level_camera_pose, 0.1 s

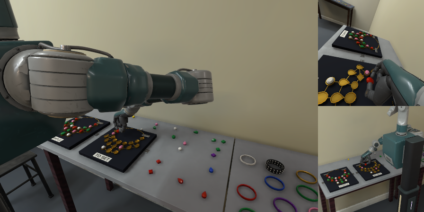R -219 443 722, -18 97 -15, -66 0 75, 6, tips 18 31 107, 18 60 108, 7 44 64, -10 42 56, -22 41 51. Base. Camera 491, -1 39 92, 100 3 0
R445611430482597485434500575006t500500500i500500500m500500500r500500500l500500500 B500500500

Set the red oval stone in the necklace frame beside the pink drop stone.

R447611423488597480415500552000t500506497i501493496
